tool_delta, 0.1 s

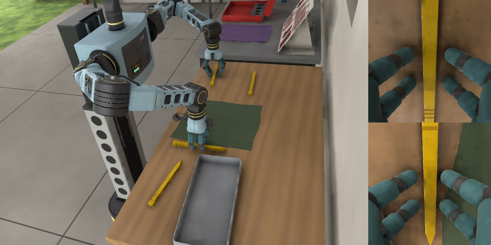R -28 775 836, 0 100 0, 30 0 96, 23, tips 19 -20 131, 19 19 131, -19 19 131, -19 -19 131. L 67 780 1361, 0 100 0, 98 0 -20, 30, tips 19 23 131, 19 -23 131, -19 -23 131, -19 23 131. Base. Camera 797, -7 62 78, 99 11 0

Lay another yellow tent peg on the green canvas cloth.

R499500505500500500501t500500500i500500500m500500500r500500500 L500500500500500500501t500500499i500500500m500500500r500500500 B500500500
